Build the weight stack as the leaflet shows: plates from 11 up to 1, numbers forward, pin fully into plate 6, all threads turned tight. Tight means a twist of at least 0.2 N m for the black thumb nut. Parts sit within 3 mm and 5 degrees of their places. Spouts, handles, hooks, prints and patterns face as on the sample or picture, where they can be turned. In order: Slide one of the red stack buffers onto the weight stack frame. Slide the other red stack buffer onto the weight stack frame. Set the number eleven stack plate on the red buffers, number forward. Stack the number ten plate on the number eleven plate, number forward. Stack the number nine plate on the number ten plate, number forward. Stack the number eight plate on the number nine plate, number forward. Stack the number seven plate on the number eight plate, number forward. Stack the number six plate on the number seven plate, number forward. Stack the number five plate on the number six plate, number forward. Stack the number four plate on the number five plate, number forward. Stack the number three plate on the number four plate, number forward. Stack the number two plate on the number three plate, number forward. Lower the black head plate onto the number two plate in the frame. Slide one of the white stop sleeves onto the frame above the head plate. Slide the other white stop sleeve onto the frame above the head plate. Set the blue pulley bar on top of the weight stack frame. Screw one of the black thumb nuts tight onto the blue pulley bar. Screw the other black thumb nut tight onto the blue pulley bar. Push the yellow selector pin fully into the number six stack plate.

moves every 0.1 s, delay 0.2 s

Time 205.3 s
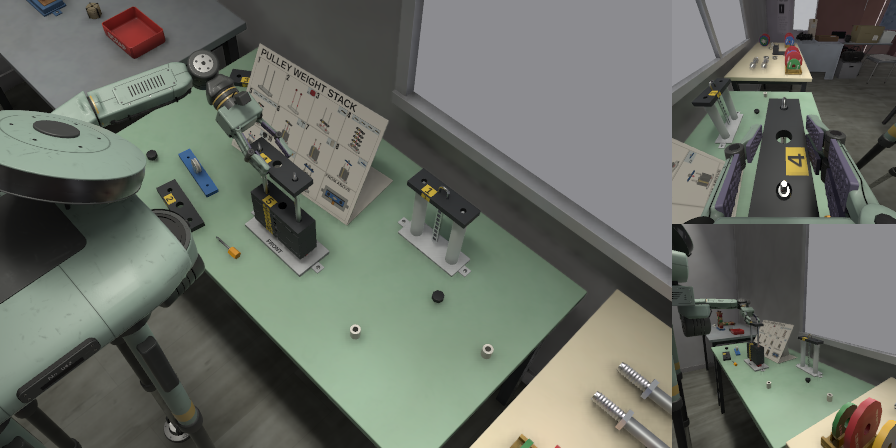C555 R458782488562542434428499431054e345756477

R500544500e500520505
R499542500e501519505
R499537500e501517504
R499530500
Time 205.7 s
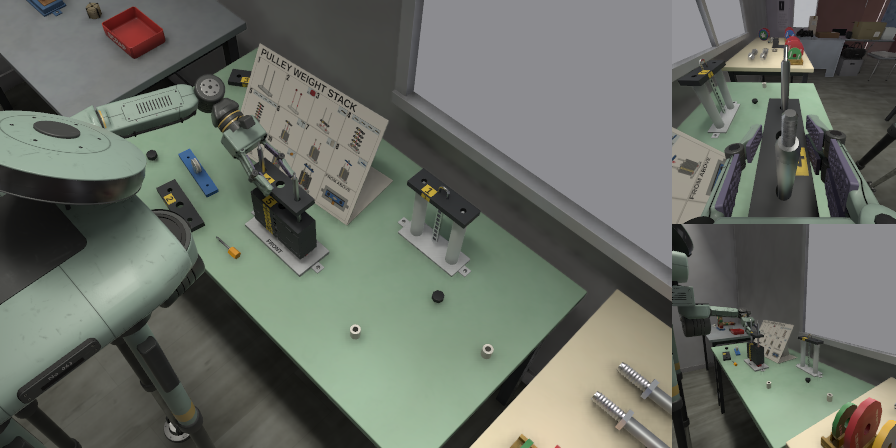C555 R458800488562542434428499431054e344765479

R499521500
R499513500
R499508500
R499504500
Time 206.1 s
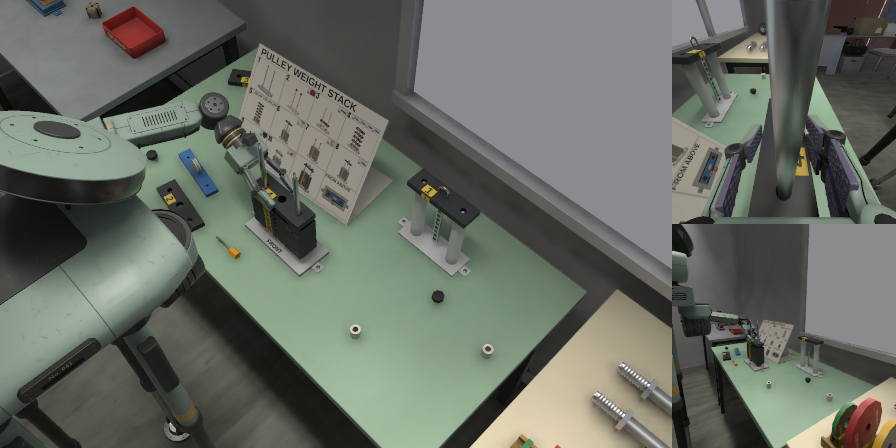C555 R458811488562542434428499431054e345770480

hold
hold
R500501500500500500513
hold
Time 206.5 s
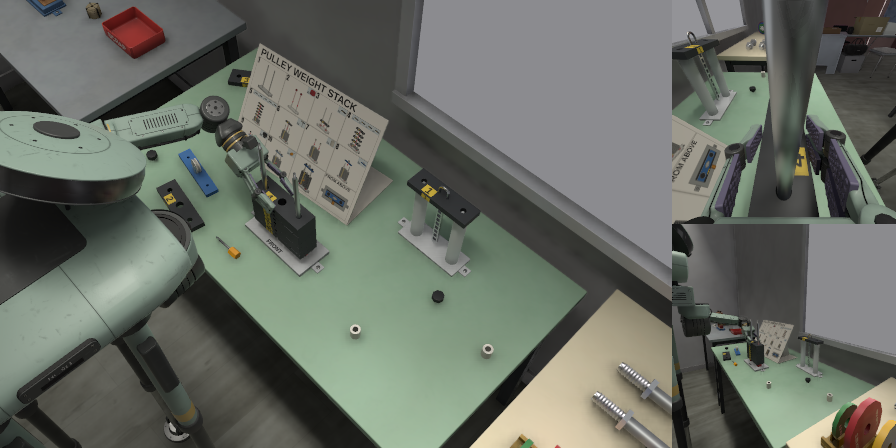C555 R458812488562542434428499431054e345771480

hold
hold
hold
hold
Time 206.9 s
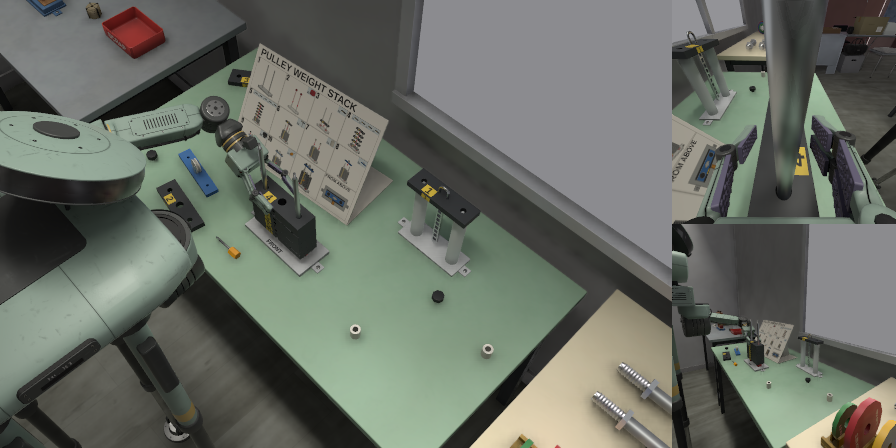C555 R458813488562542434428499431067e345771480

R497497503
R491491508
R486485514500500500507
R482481519
R480481523501500501500e499486497
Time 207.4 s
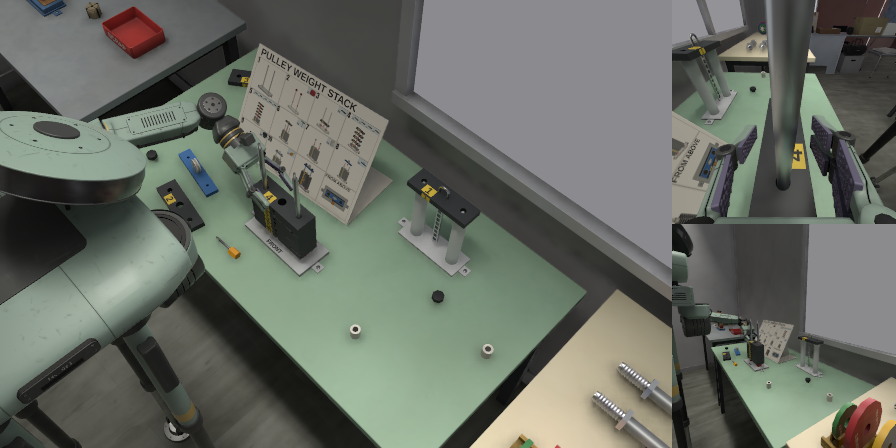C555 R454809491562542434428499431069e344770479

R478483528503498503500
R477492532508495508500
R477505537513492514500
R479514537516489518500e503463492
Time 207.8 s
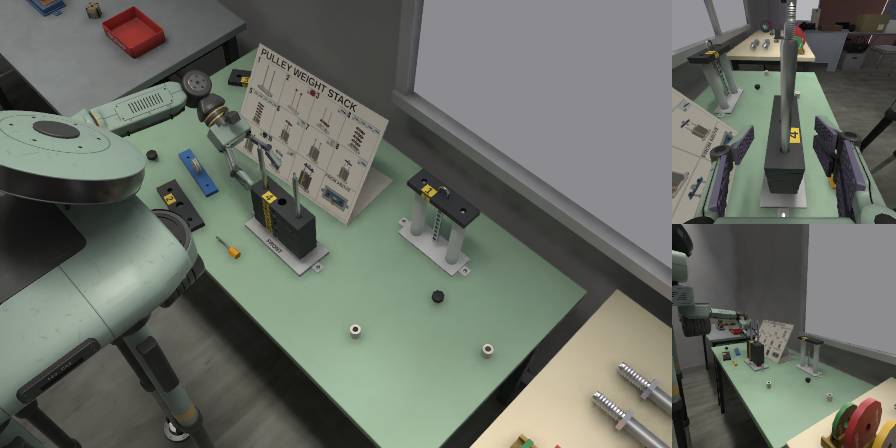C555 R445803502562549439430499428074e343763477

R481518534516488519500e504460490
R483517529514488518500e503470491
R485515526511489516500e501487495
R487512523508490512500e501495498
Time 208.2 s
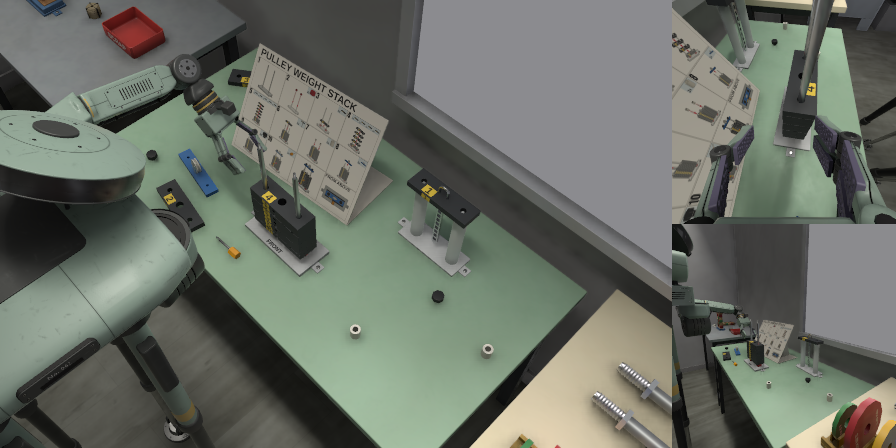C555 R437809516554575461443499418074e344749473

R490509517505493508500e500498499
R494505510503496504500
hold
hold
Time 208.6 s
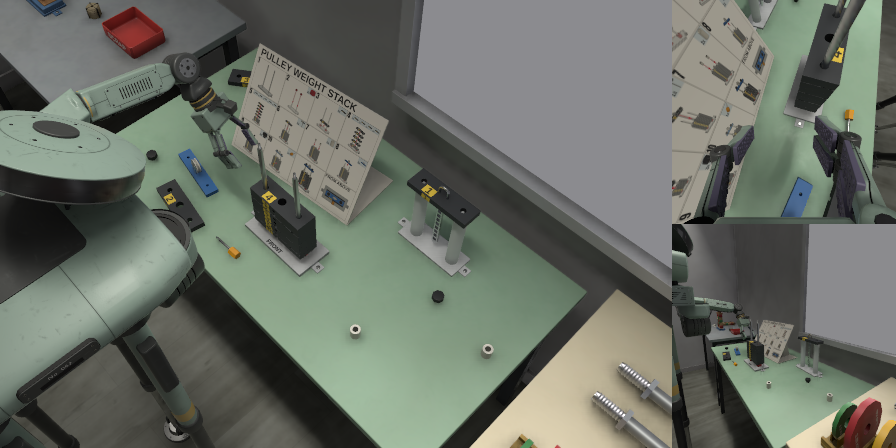C555 R433813524547584473452499412074e345748473

hold
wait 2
B500501500
B502506500
B505514500
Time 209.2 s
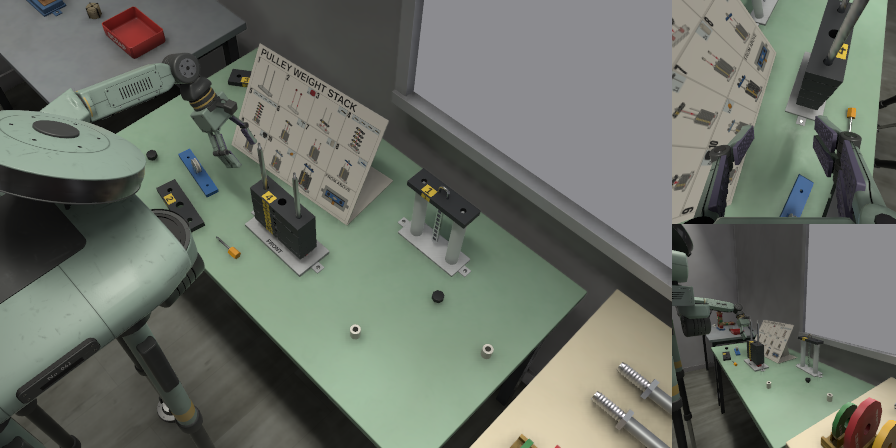C555 R433813524547584474452499412074e344748473

B508523500
B510529500
B512534500
B513537500
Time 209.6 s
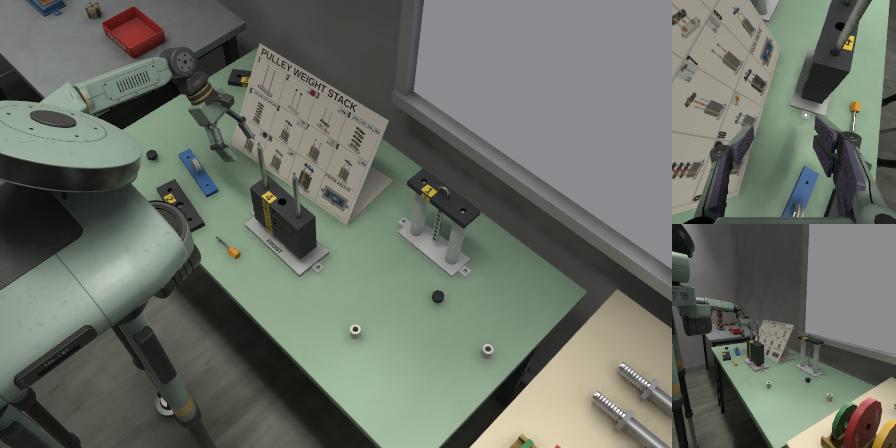C555 R429813532547584474452499412074e341748481

B514540500
B514541500
B514540500
B513537500
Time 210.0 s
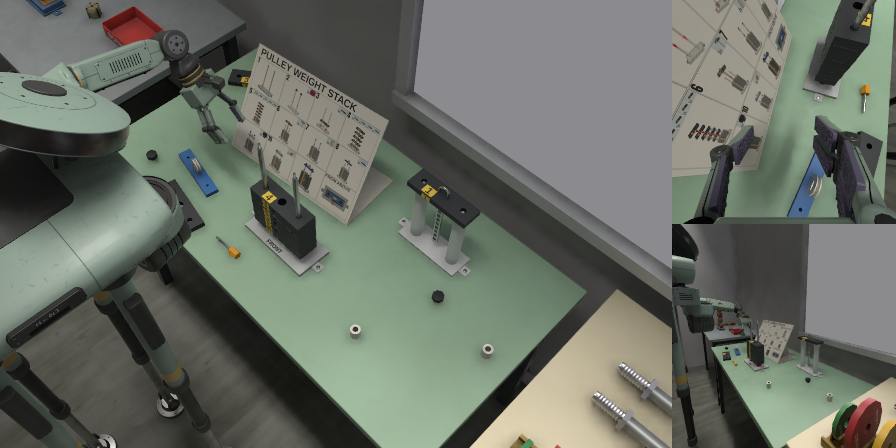C555 R422813547547584474452499412074e334748497

B512532500
B510528500
B507521500
B504514500
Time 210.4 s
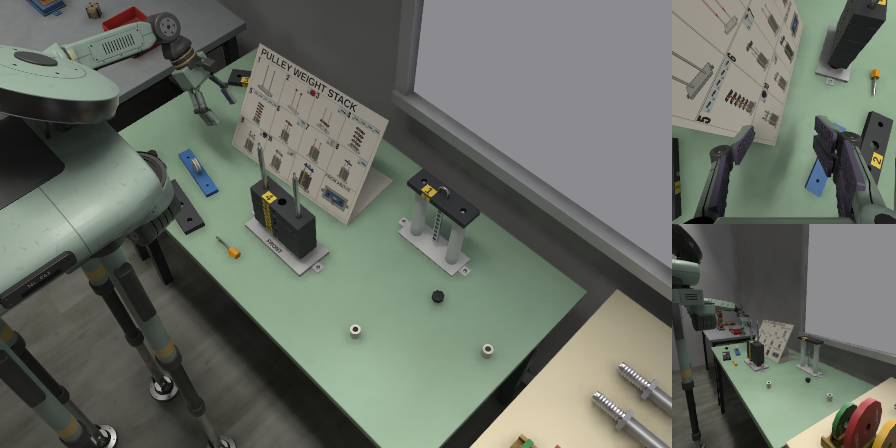C555 R416813561547584473452499412074e328748511

hold
hold
hold
R501492503 B500501500
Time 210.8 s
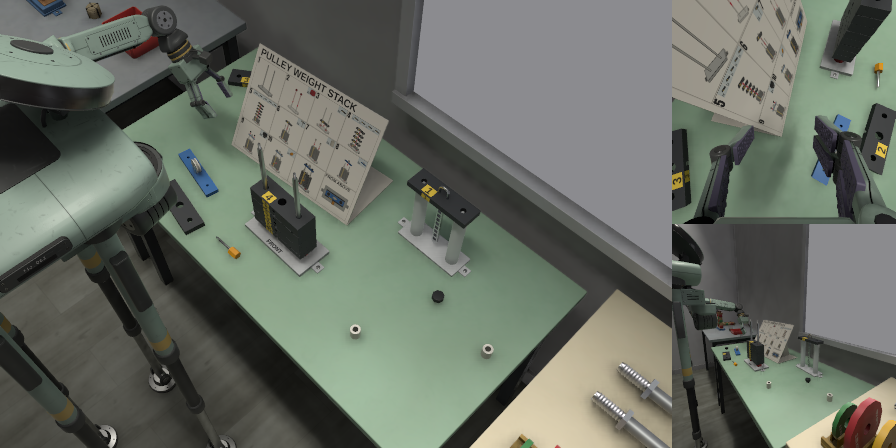C555 R414813565547584474452499412074e326748514

R502487510500499501500
R506490523501497502500
R510500535502495503500
R513511548503494505500
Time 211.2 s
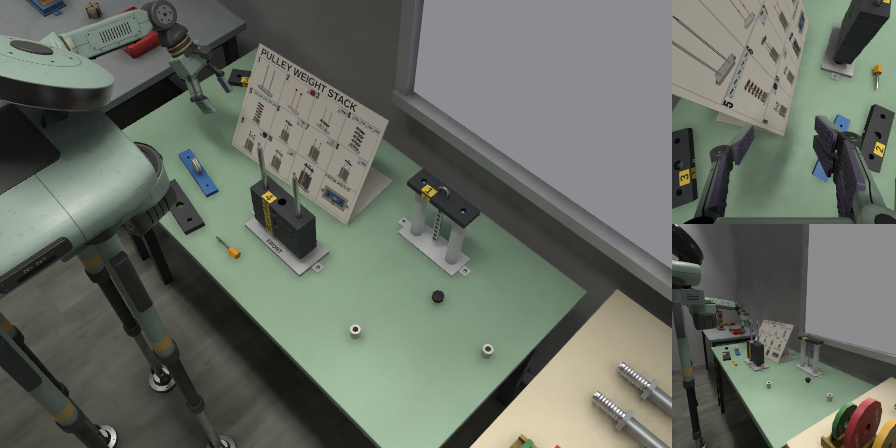C555 R415810569547585475454499411074e328747516

R515519556503492507500
R518522558504491509500e543504534
R520523560506491511500e550503534
R519525559507491515500
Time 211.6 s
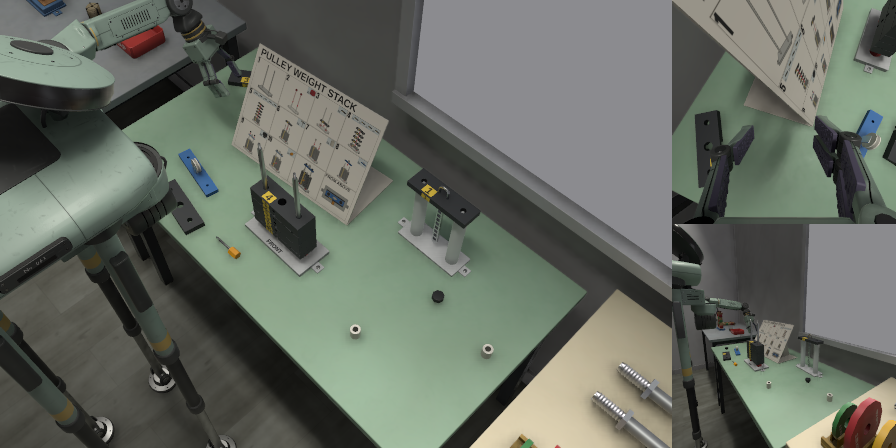C555 R421816591541590482463498407074e343749530

R518527558507490518500
R517529555507491520500
R515531551507493520500
R511531540506495518500
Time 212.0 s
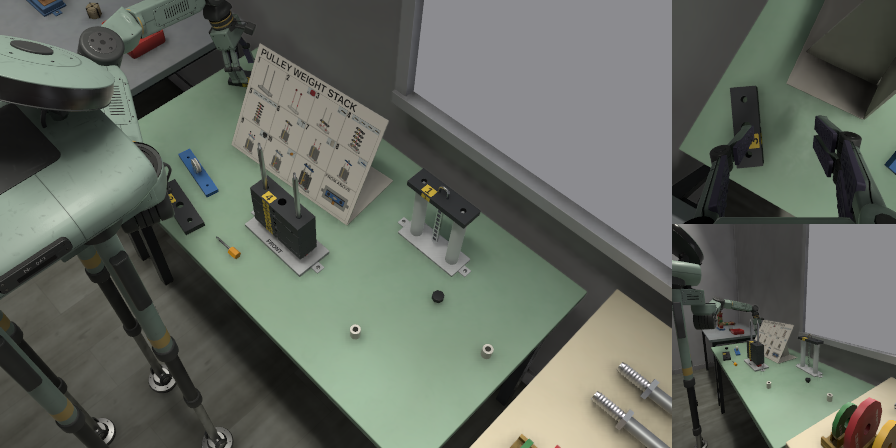C555 R429827615520598493475498403074e369754543

R506530528505496513500
R503525516503497508500
R501517507502499504500
R500509503
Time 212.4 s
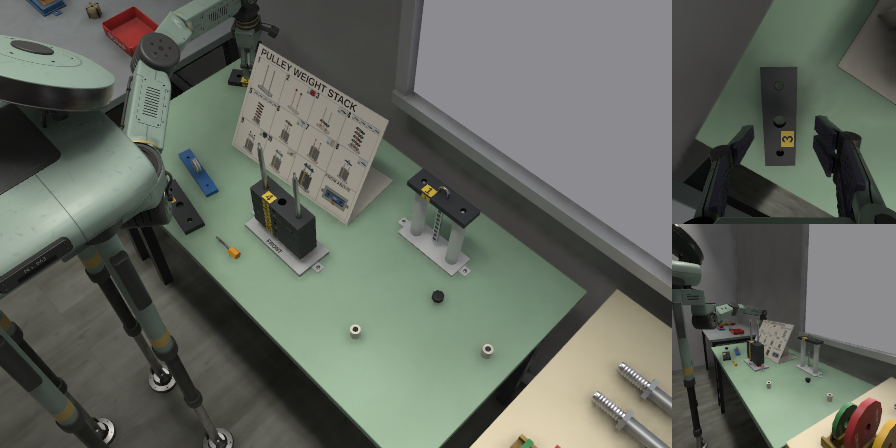C555 R432839627501600499481499402074e391764548

hold
hold
R500500500
R500502500
R500510500
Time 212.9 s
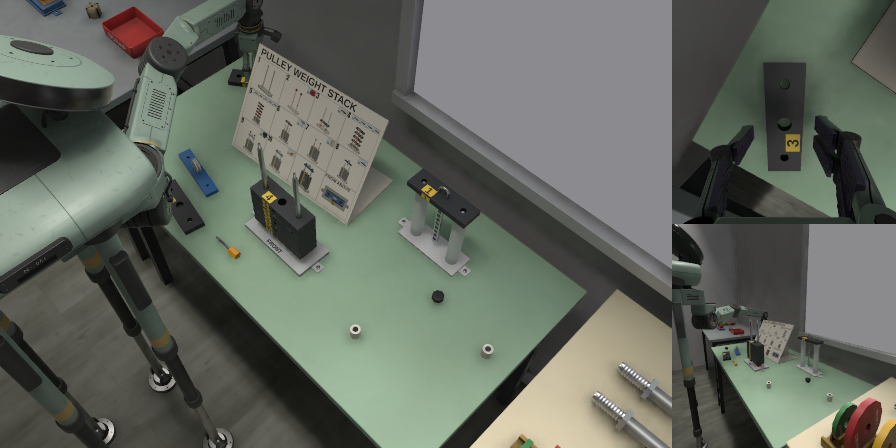C555 R432841628500600500481500402074e392765548

R500518500
R500522500
R500520500
R500513500
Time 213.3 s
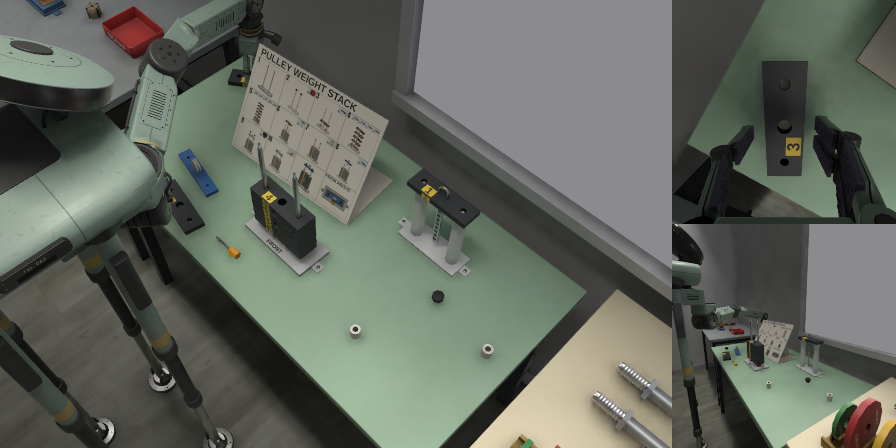C555 R432847628500600500481500402074e392769548

R500506500
hold
hold
R500500500500500500460
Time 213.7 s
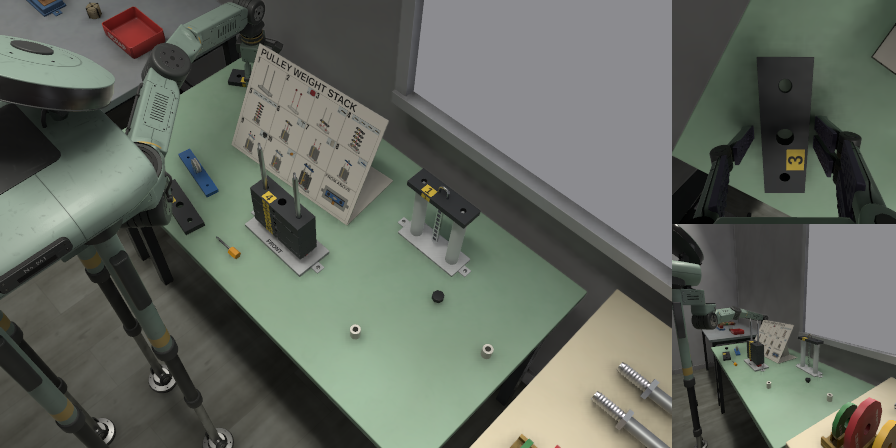C555 R432851628500600500481500402074e392771549

R500500500500500500460
R500500500500500500460
R500500500500500500460
R500500500500500500460
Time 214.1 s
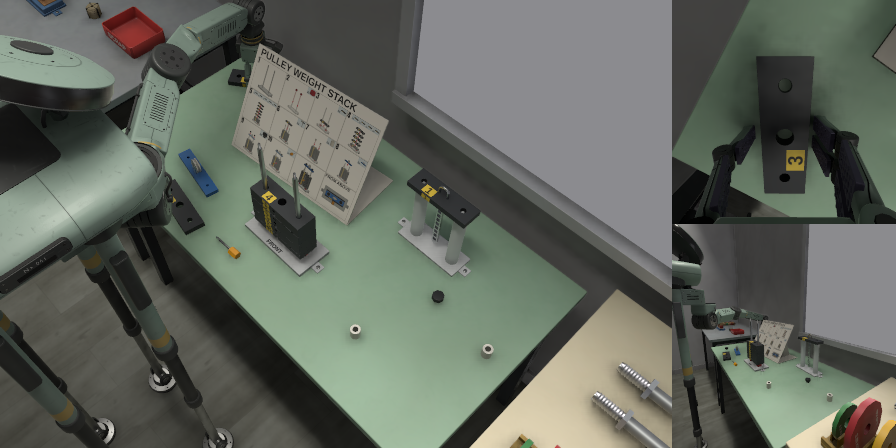C555 R432851628500600500481500402064e392771549

R500500500500500500460
R500500500500500500490
R500500500500500500490
R500500500500500500490
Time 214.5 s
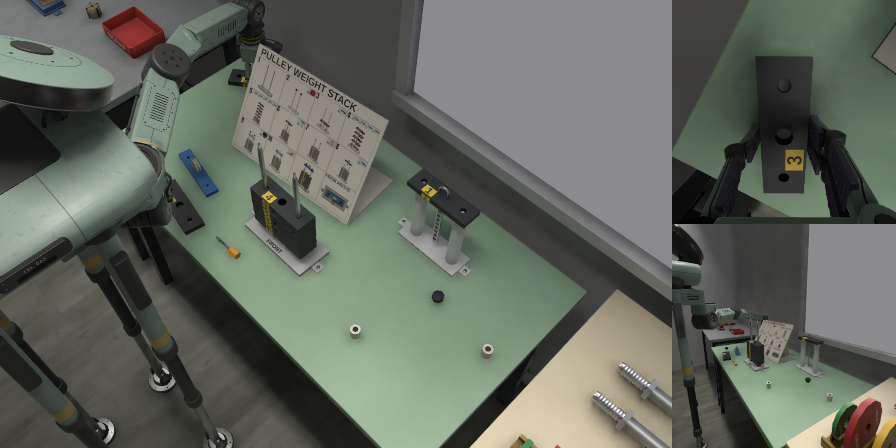C555 R432851628500600500481500402055e392771549

hold
hold
hold
hold
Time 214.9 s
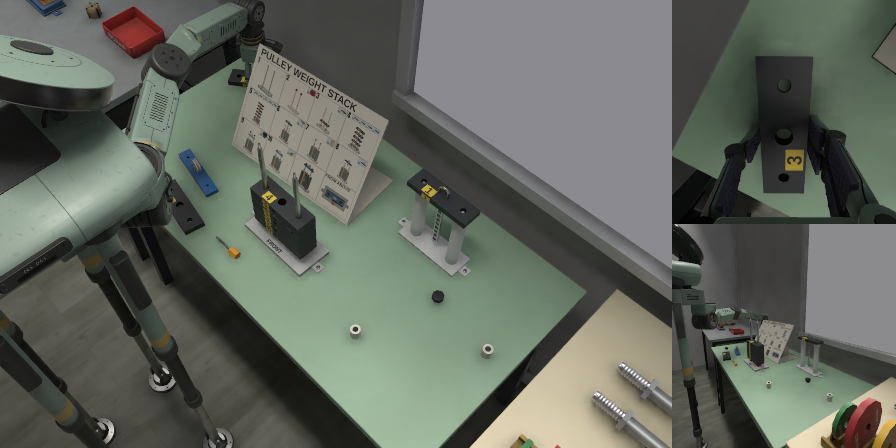C555 R432851628500600500481500402054e392771549

hold
R500490500
R500479500
R499465500
R499458499
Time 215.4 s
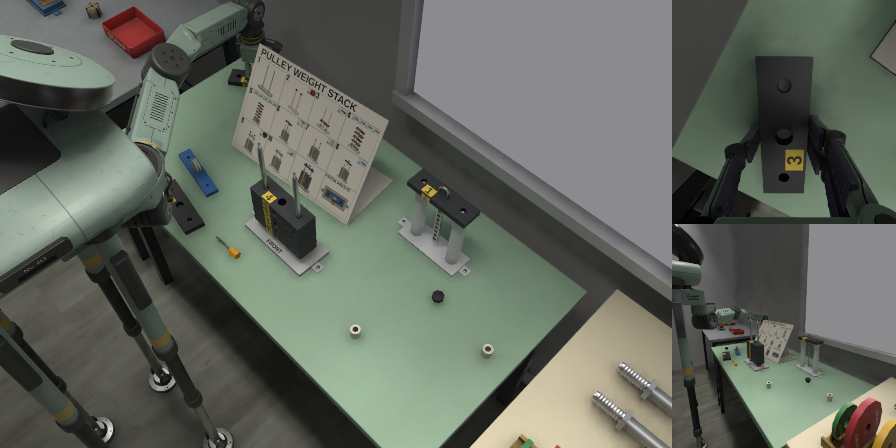C555 R432848628500600500481500402054e392769549

R499465500
R501477501
R501488501
hold
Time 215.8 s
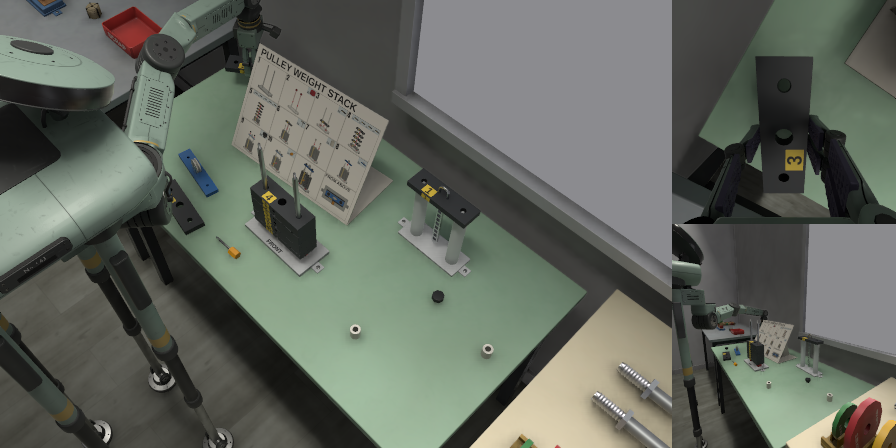C555 R432836628500600500481500402054e391763548

hold
hold
B496500500
B484499500
R499495499 B468499500
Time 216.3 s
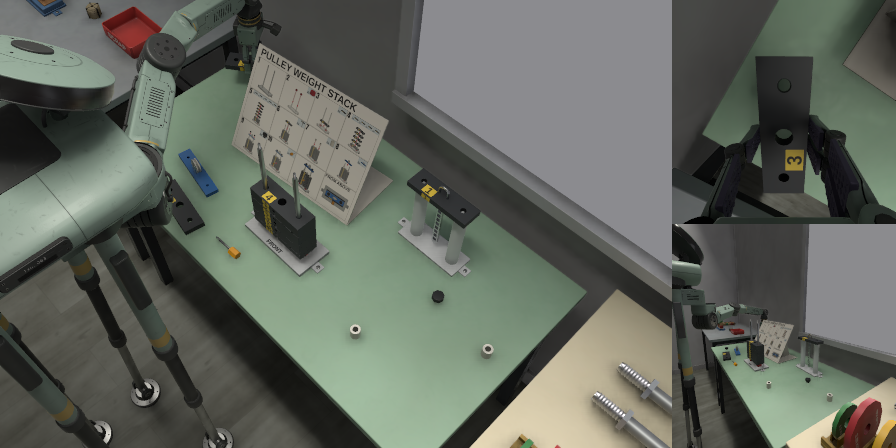C555 R432835628500600500481500402054e391763547

B454499500
B445499500
B446499500
B452499499
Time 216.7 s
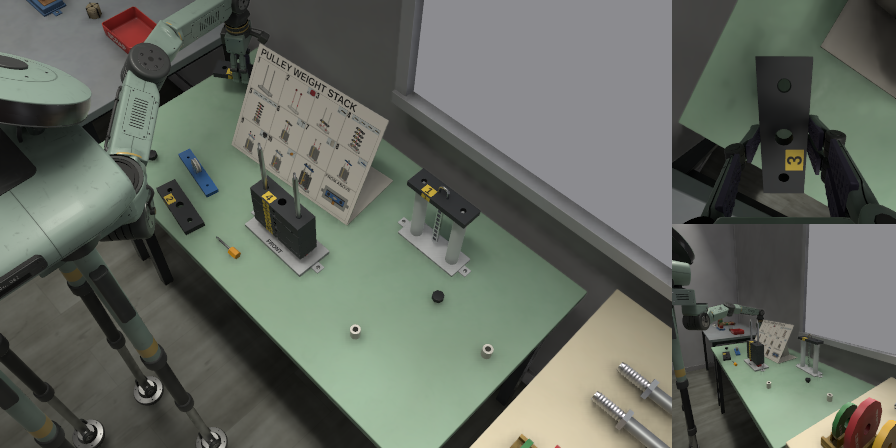C555 R420835616500600500481500402054e379762536

B465499499
B480499500
hold
hold
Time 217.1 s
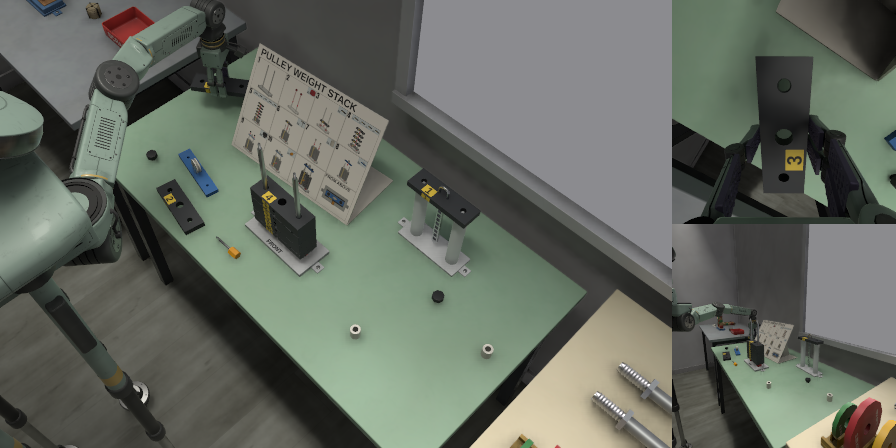C555 R409834604500600500481500402054e368762524

hold
hold
hold
hold
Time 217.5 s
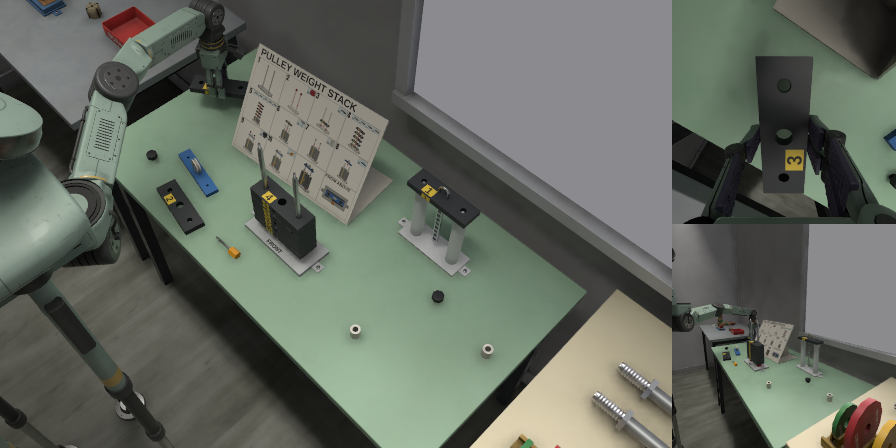C555 R409835605500600500481500402054e368763525

R500495499
R498488496500501500500
R494482492500502500500
R485480480500504500500
R478484467500507500500
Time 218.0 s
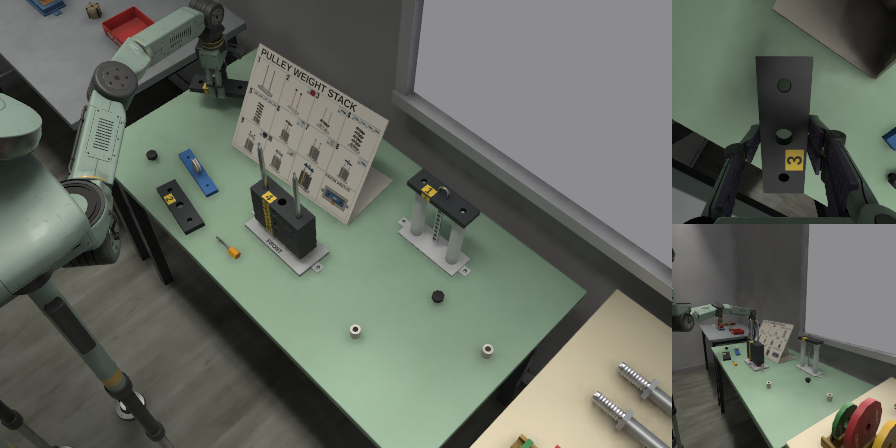C555 R409833604500600500480500402054e365760524

R473492454500511500500
R474498447499514500500e440480479
R485502445499516500500e448494482
R500502446499518499500e461500486
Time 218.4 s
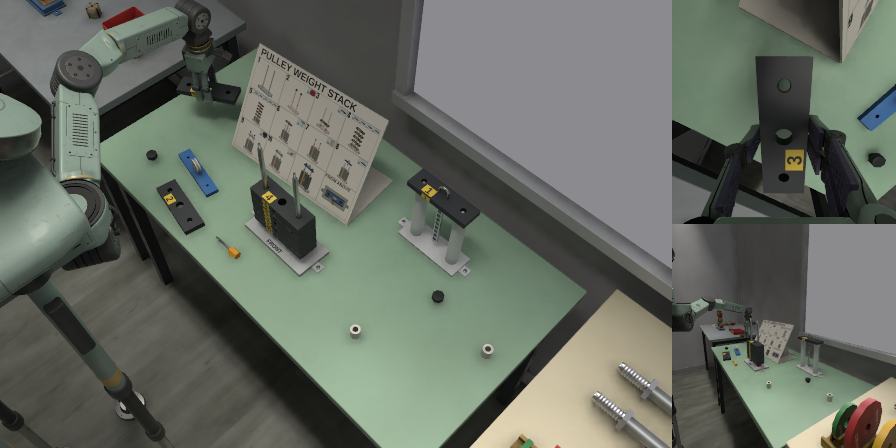C555 R400829589499600501468501405054e343748517

R519503449499520499500e482499493
R531505450499520500500e493508500
R537507451499517500500e501511504
R536509451499513500500e507506505
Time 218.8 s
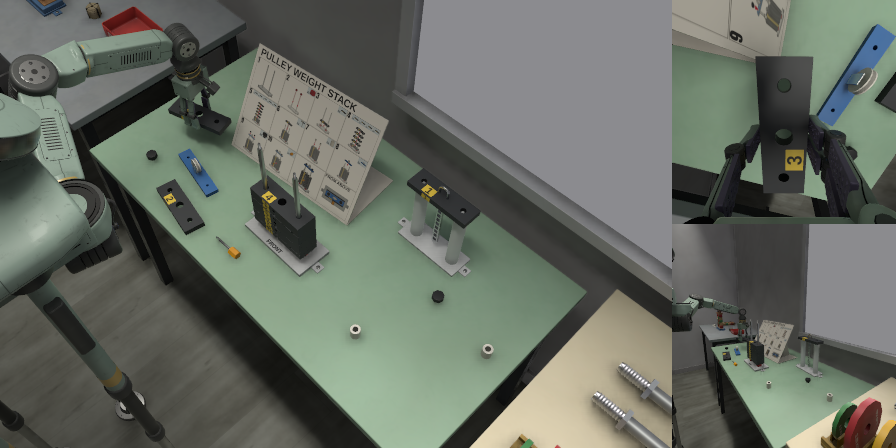C555 R402831567500600501444501417054e332748513

R534510453500510499500e513502506
R532514456500507499500e515502507
R524519467499505500500e515507508
R516523478499503500500e513511508
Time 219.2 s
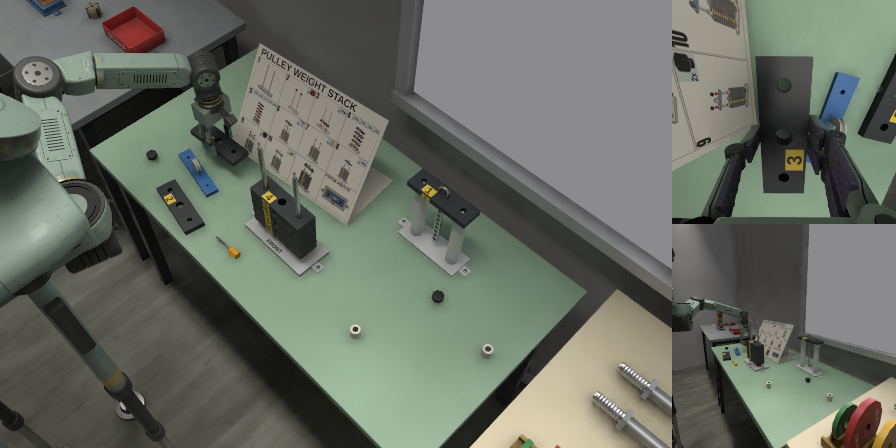C555 R416837547500600501430501428054e336750516

R507523490e507513506
R502520496e504510504
R500513499e504508503
R500507501e501503501
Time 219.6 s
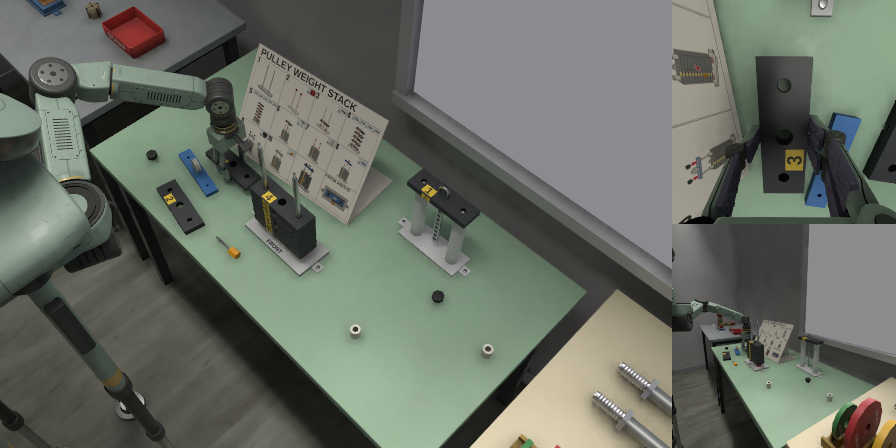C555 R422847539500600500428500431054e340756519

Re500500500
hold
hold
R499502500500500500516
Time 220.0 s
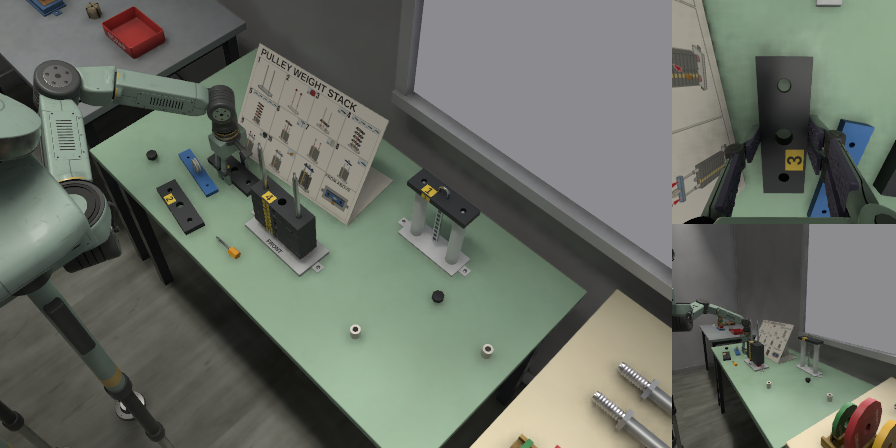C555 R422851539500600500428500431054e341756519

hold
hold
hold
hold
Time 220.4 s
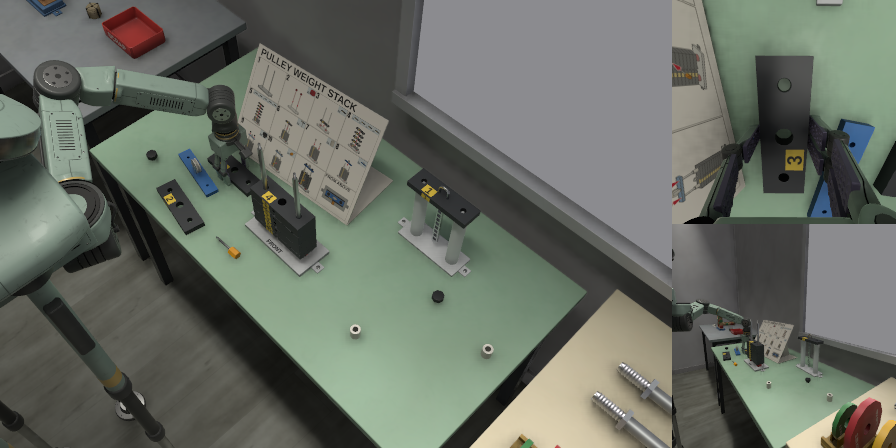C555 R422851540500600500428500431067e341757519

hold
R500499500498500498500
R500497500494500494500
R499495501489500490500
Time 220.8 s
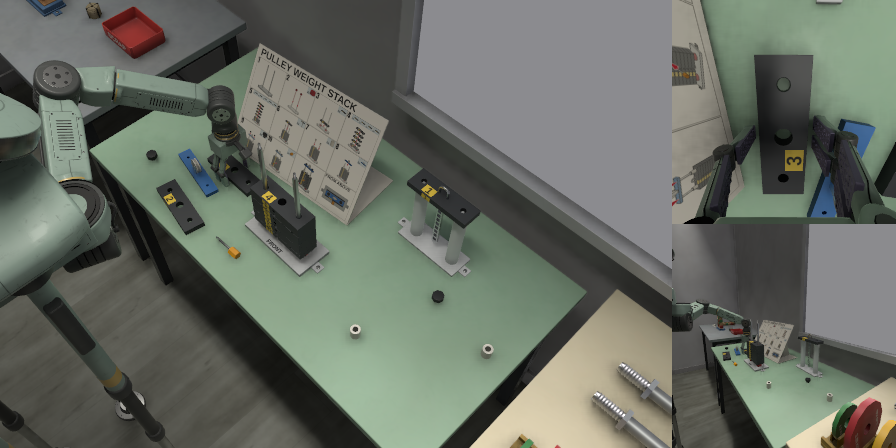C555 R422851539501600499428500431071e340757519

R498493502484500485500
R498493502479500482500
R498494503476500481500
R499496503475499481500
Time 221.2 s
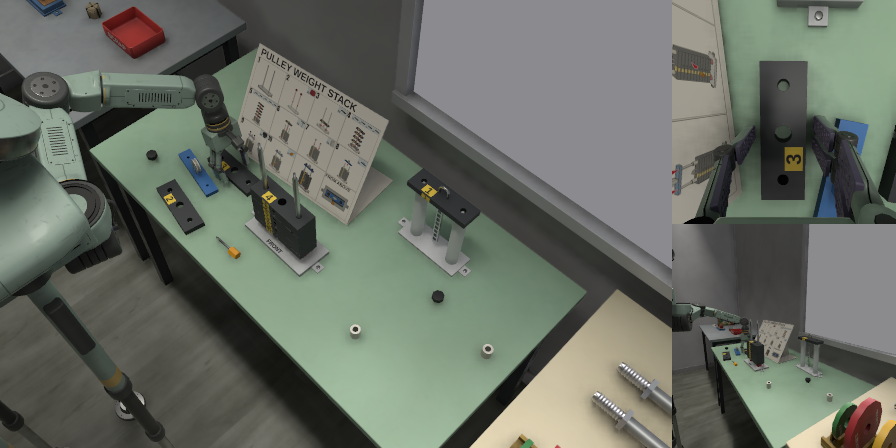C555 R421848540520596478428499431071e330767517

R499499502475499482500
R499501501475499481500
R499502501478499479500
R499503501482499480500
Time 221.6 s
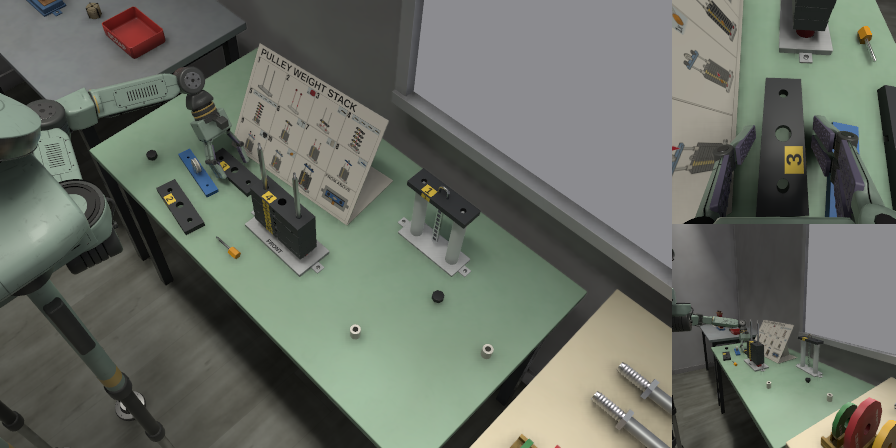C555 R421847541544573447428494431071e327787515

R499503500486499483500
R500503499490499487500
R500501500494499491500
R500500500497500495500
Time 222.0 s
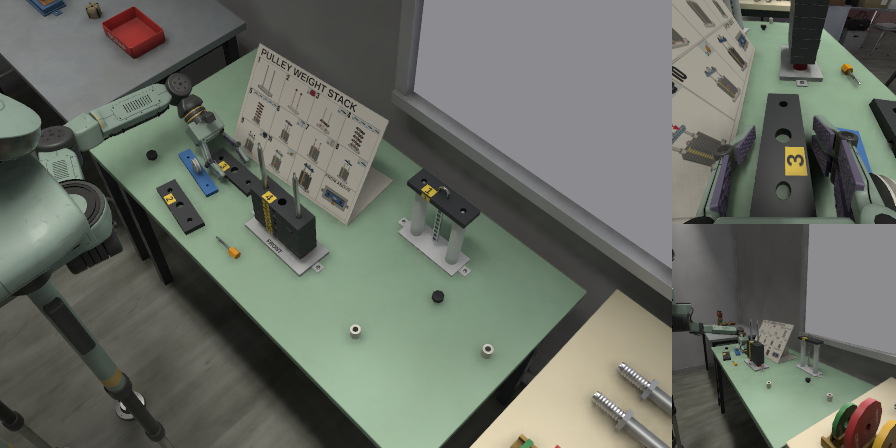C555 R420849541560547435428497431071e328802512

R500501500499500498500
R500501500500500500460
R500500500500500500460
R500500500500500500460
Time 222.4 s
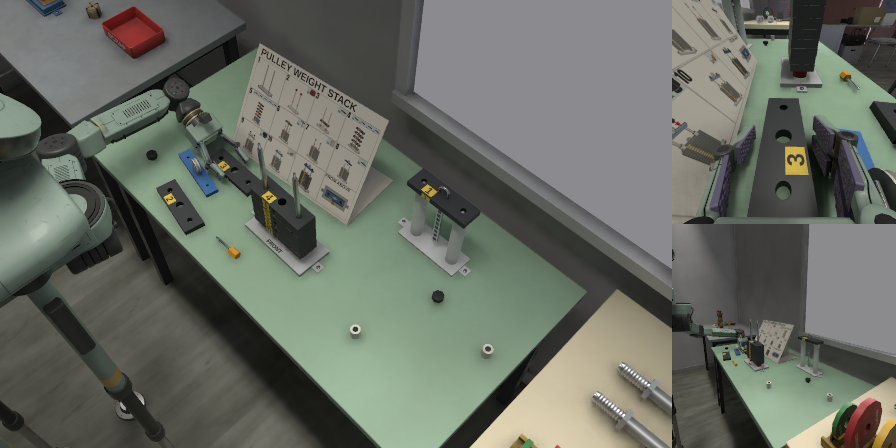C555 R420849541562542434428499431070e328805511

R500501500500500500460
R501501500500500500460
R501501499500500500460
R501501499500500500490
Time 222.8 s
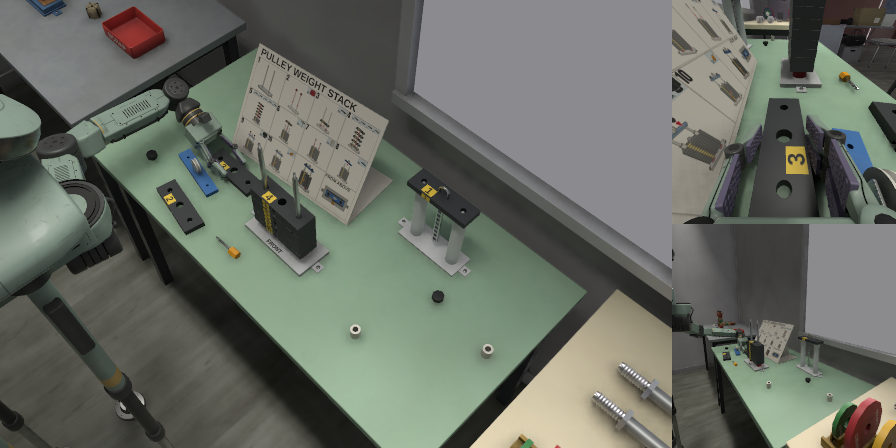C555 R420848541562542434428499431055e328805511

R501501499501500500490
R501501499501500500490
hold
hold
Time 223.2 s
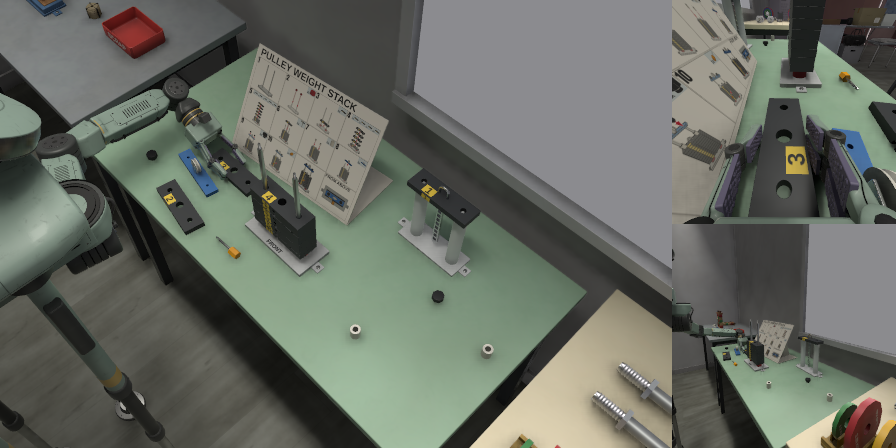C555 R420848541562542434428499431054e328805511

hold
R501491499
R502479499
R505462498
R508450497e496478505
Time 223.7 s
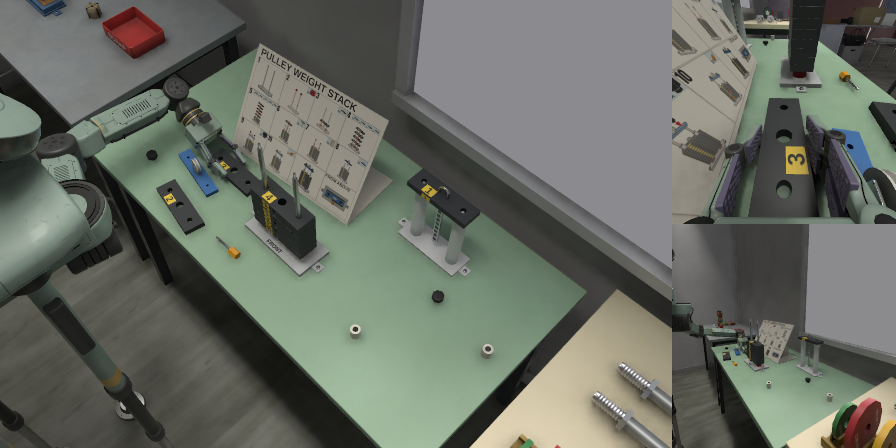C555 R420847541562543434428499431054e327803511

R515444493e497473506
R523439490499500499500e502472508
R528438486e505474508
R530439485e509474509
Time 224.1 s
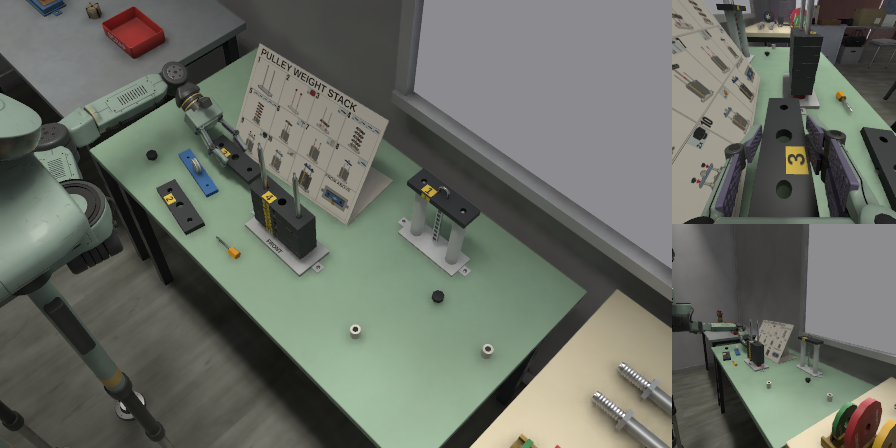C555 R425828539562543435428499431054e326793514

R529442483e509473508
R528441481e509472507
R526442478e509473506
R524442475e510474505
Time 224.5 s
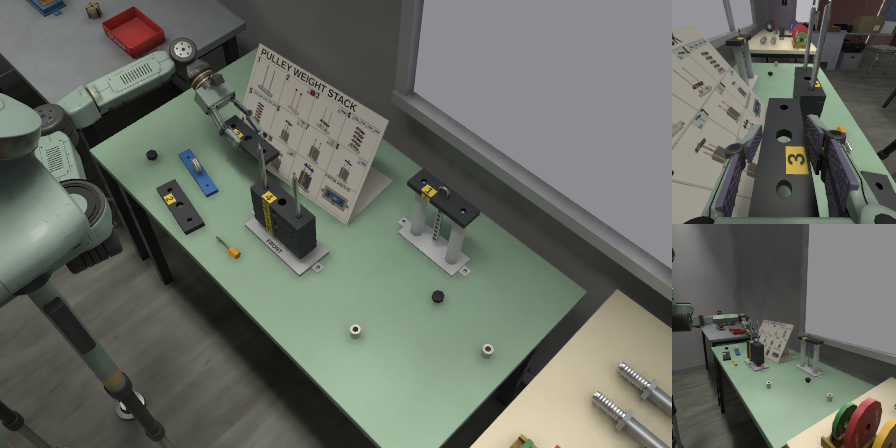C555 R439800531562543434428499431054e329781517

R523442472e510473504
R522443469e508472502
R520447464e506472500
R517453458e504474498
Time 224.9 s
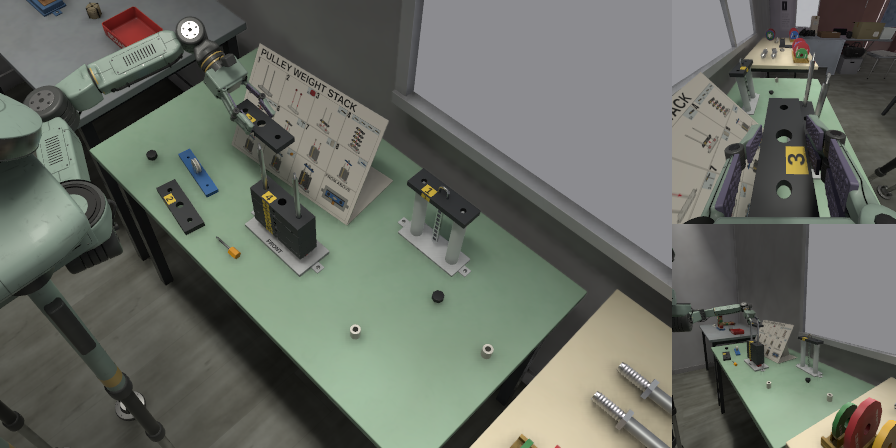C555 R448780521562543434428499431054e333769518

R513463451e499479496
R509474446e496483495
R505492453e494492496
R502505462499501499500e494499497
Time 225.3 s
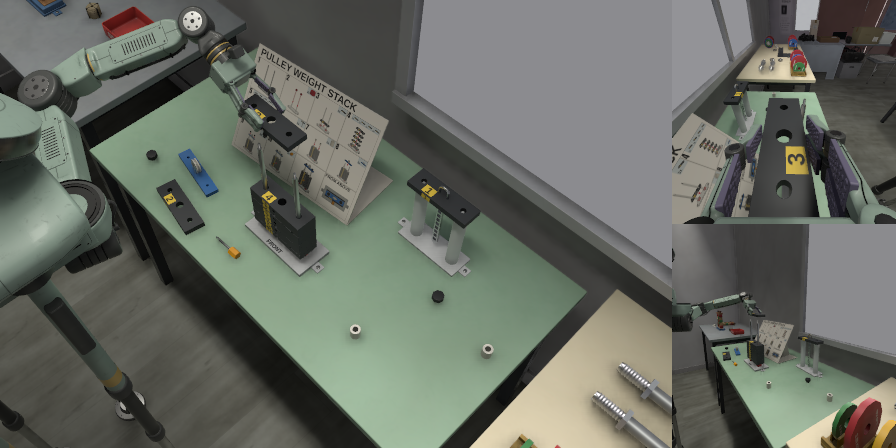C555 R455763502562543435428499431054e333759517

R500512479
R499512491
R499507500
hold
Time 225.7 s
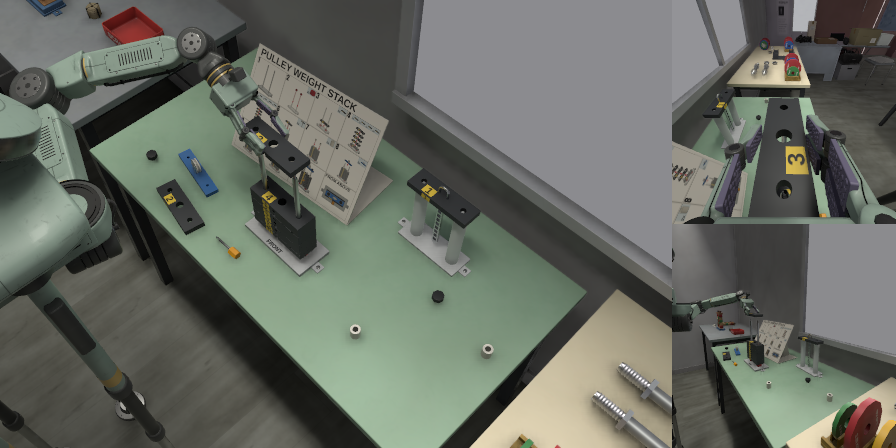C555 R457765488562543434427499431054e331759516

hold
hold
hold
hold
hold
